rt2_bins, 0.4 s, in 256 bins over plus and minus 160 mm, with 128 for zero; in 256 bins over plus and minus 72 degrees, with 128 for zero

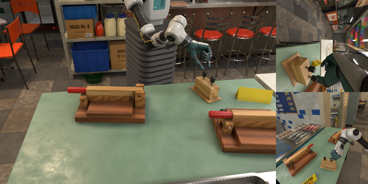R 656 -59 981, 69 14 -71, -20 98 -1, 19, tips 15 23 125, 15 70 125, 6 43 74, -10 40 66, -21 39 60. Base. Camera 1381 -745 1479, -75 34 -57, 41 91 0

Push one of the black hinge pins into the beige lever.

0 129 128 115 128 128 128 206 128 128 128 128 128 128 128 128 128 128 128 128 128 128 128 128 128 128
